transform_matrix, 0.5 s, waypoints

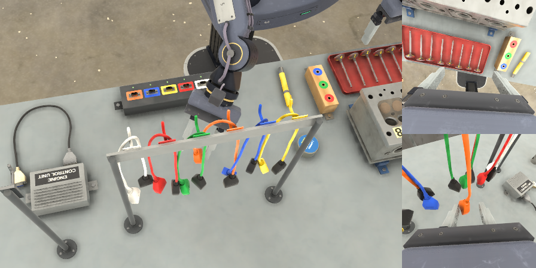R 596 -480 142, 46 -55 -69, -63 -75 18, 45. L 459 85 172, 0 0 -100, 0 -100 0, 110. Camera 951 -646 953, -42 21 -88, 35 94 5
right matrix: 0.618 -0.635 0.464 0.596 -0.358 -0.753 -0.553 -0.480 0.700 0.176 -0.693 0.142; gripper: 0.045
left matrix: 1.000 0.000 -0.002 0.459 0.000 -1.000 0.002 0.085 -0.002 -0.002 -1.000 0.172; gripper: 0.110

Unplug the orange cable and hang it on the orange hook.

right matrix: 0.618 -0.636 0.461 0.516 -0.363 -0.752 -0.551 -0.449 0.697 0.173 -0.696 0.171; gripper: 0.070
left matrix: 1.000 0.000 -0.001 0.459 0.000 -1.000 0.001 0.085 -0.001 -0.001 -1.000 0.173
